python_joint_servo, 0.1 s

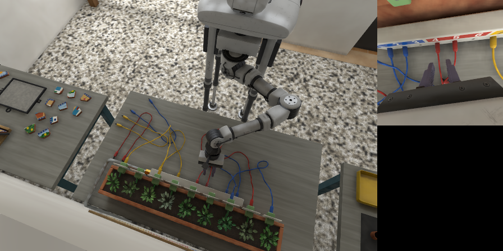R joints -61 99 89 114 104 75 -64, 779 41 64, 42 5 -91, 13 -99 0, 29. Torso joints 604. Base. Camera 1095 82 1169, -43 -18 -89, -33 94 -3
arm.servo_j([-1.070, 1.727, 1.557, 1.995, 1.808, 1.314, -1.109])
arm.gripper.move(0.029)
torso.move(0.604)
base.move(0.000, 0.000, 0.000)

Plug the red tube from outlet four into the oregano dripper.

arm.servo_j([-1.018, 1.773, 1.558, 2.104, 1.802, 1.467, -1.545])
arm.gripper.move(0.030)
